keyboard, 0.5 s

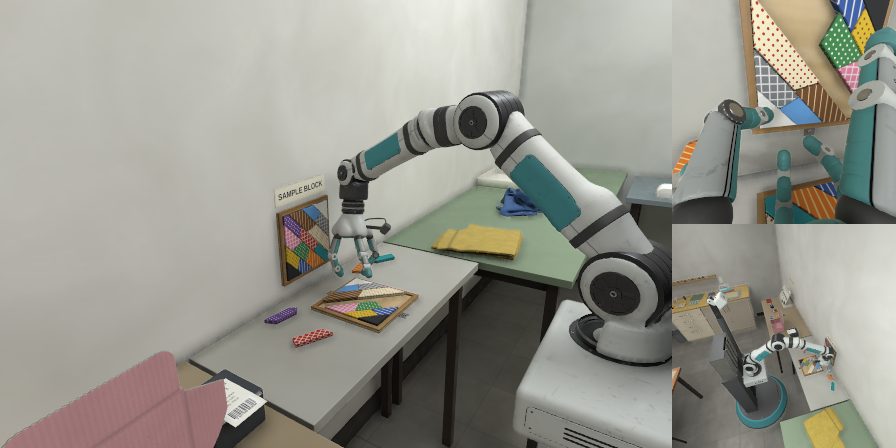R 22 492 1073, -6 97 -23, -100 -7 -1, 51, tips 0 -34 146, 112 -36 130, 20 27 146, -19 27 146, -113 -37 129. Base. Camera 542, -1 32 95, 100 4 0

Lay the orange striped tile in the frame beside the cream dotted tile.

> d4 f13 s2 z2
